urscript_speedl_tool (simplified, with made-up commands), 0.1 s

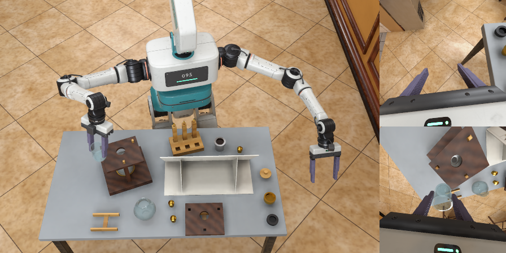R -421 1376 951, -13 96 -24, 88 0 -48, 57. L 585 1584 929, 7 86 -50, -99 0 -14, 96. Base. Camera 1655, -2 79 62, 100 2 0

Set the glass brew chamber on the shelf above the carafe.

right: speedl(in_tool([0.209, 0.078, -0.050, 0.00, 0.00, 0.00]), a=5)
right: rq_move(160)
left: speedl(in_tool([0.000, 0.000, 0.000, 0.00, 0.00, 0.00]), a=5)
left: rq_move(64)
set_base([0.000, 0.000, 0.00])
